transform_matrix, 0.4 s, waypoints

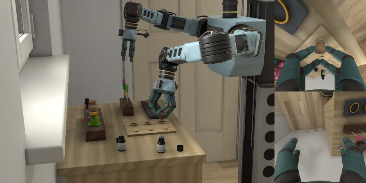R 468 -233 201, 17 -1 -99, 9 100 0, 112, tips 19 -66 131, 19 66 131, -19 66 131, -19 -66 131. L 404 200 51, 26 26 -93, -70 71 0, 23, tips 19 20 130, 19 -20 131, -19 -7 127, -19 5 126. Base. Camera 684 1572 522, -14 -95 -26, -99 15 -3
right matrix: -0.982 0.085 0.170 0.468 0.084 0.996 -0.015 -0.233 -0.170 0.000 -0.985 0.201; gripper: 0.112; thumb: 0.019 -0.066 0.131; index: 0.019 0.066 0.131; middle: -0.019 0.066 0.131; ring: -0.019 -0.066 0.131
left matrix: -0.659 -0.705 0.264 0.404 -0.655 0.710 0.259 0.200 -0.370 -0.002 -0.929 0.051; gripper: 0.023; thumb: 0.019 0.020 0.130; index: 0.019 -0.020 0.131; middle: -0.019 -0.007 0.127; ring: -0.019 0.005 0.126
base: 0.000 0.000 0.000

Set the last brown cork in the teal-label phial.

right matrix: -0.983 0.078 0.168 0.468 0.077 0.997 -0.013 -0.233 -0.169 0.000 -0.986 0.201
left matrix: -0.683 -0.710 0.171 0.407 -0.687 0.704 0.180 0.119 -0.248 0.006 -0.969 0.097; gripper: 0.007; thumb: 0.019 0.000 0.122; index: 0.019 0.011 0.116; middle: -0.019 0.009 0.118; ring: -0.019 -0.010 0.117
